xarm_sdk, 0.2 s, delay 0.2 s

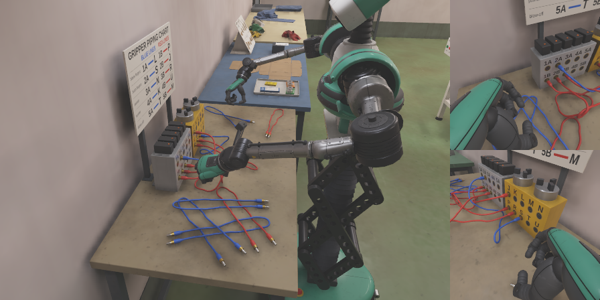R 454 -331 130, -25 43 -87, 85 53 2, 12, tips 17 27 106, 18 66 108, 6 43 74, -10 40 66, -21 39 60. L 434 319 181, -1 -49 -87, -100 3 -1, 13, tips 18 -27 106, 17 -67 108, 6 -43 74, -10 -40 66, -22 -39 59. Base. Camera 240 1180 818, 15 -84 -53, -98 -18 0
right.set_servo_cartesian([453.7, -330.8, 130.2, 178.8, -30.0, 122.7])
right.set_gripper_position(109)
right.move_thumb(17.2, 27.4, 106.3)
right.move_index(17.6, 66.2, 108.1)
right.move_middle(5.8, 43.3, 74.2)
right.move_ring(-9.6, 40.1, 66.3)
right.move_little(-21.3, 39.4, 59.7)
left.set_servo_cartesian([433.7, 318.9, 180.9, -179.6, -29.5, -91.9])
left.set_gripper_position(116)
left.move_thumb(17.6, -27.0, 106.0)
left.move_index(17.2, -66.9, 108.0)
left.move_middle(6.3, -43.4, 74.2)
left.move_ring(-9.9, -40.2, 65.8)
left.move_little(-21.7, -39.3, 59.2)
base.move(0.0, 0.0, 0.0)

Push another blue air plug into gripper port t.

right.set_servo_cartesian([453.3, -327.6, 131.6, 178.9, -29.8, 122.7])
right.set_gripper_position(113)
right.move_thumb(17.1, 26.9, 106.3)
right.move_index(17.5, 66.2, 108.0)
right.move_middle(5.7, 43.3, 74.3)
right.move_ring(-9.7, 40.0, 65.6)
right.move_little(-21.2, 39.4, 59.8)
left.set_servo_cartesian([433.3, 322.0, 180.0, -179.6, -29.7, -91.9])
left.set_gripper_position(119)
left.move_thumb(17.6, -26.8, 106.3)
left.move_index(17.1, -67.1, 108.1)
left.move_middle(6.2, -43.4, 74.1)
left.move_ring(-9.9, -40.2, 65.6)
left.move_little(-21.5, -39.3, 59.3)
base.move(0.3, -24.3, 0.0)
